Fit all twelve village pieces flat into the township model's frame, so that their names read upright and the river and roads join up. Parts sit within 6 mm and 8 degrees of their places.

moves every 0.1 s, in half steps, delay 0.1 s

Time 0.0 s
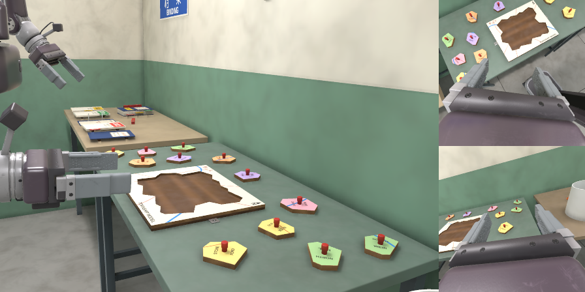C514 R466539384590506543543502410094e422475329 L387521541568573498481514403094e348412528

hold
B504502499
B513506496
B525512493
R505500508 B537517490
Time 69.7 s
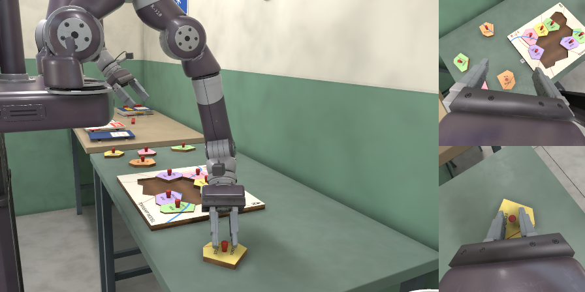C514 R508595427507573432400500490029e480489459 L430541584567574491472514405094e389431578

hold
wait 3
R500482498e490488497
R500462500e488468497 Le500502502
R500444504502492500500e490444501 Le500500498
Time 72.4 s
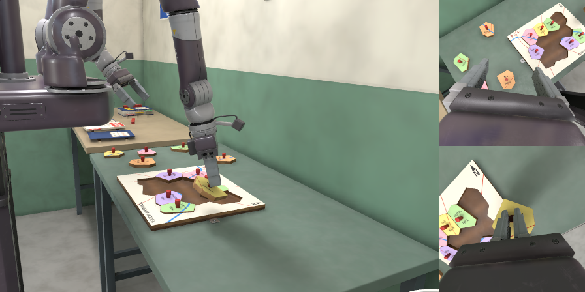C514 R501576472523597501506499400014e469454462 L430541584567574491472514405094e389431577

R477498538500454504500
R475498538500452502500
R475498536502454500500
R475500536504454498500 Le501498508
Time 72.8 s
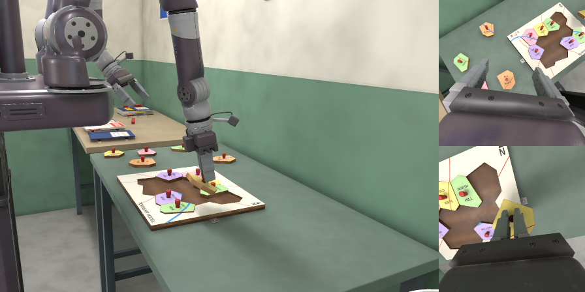C514 R496576481518598507540499408014e468453466 L429541584567574491472514405094e389431577

R475500536504454496500
R471500536506452497500
R471502534506454495500
R473502530508460495500
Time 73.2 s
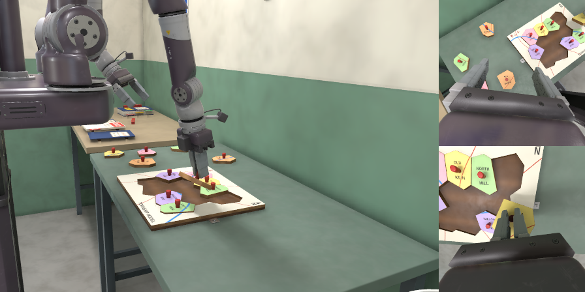C514 R491576489516597515569500427014e462455466 L429541584567574491472514405094e389431578

R478500524508466495500
R480500522508470497500
R476502526512464495500
R469504532517456493500
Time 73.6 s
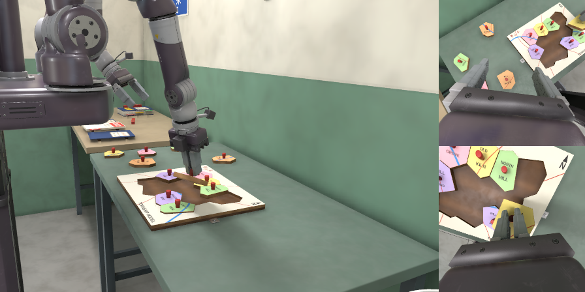C514 R486577495514596523585500447014e457458464 L429541584567573491472514405094e389431578

R465504531519454492500
R461504531519452494500
R459504533518452495500
R455506530520452498500e521514516 Le500500498
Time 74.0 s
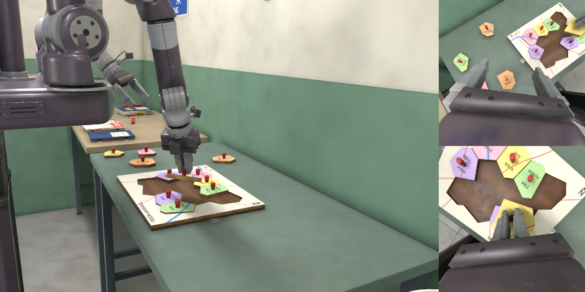C514 R479578502509592538597500477014e457459466 L429541584567573491472514405094e389431578

R455506530522452500500e532516523 Le500500496
R454506528522452502500e536518523
R452506528522452504500e536522525
R450506528520450506500
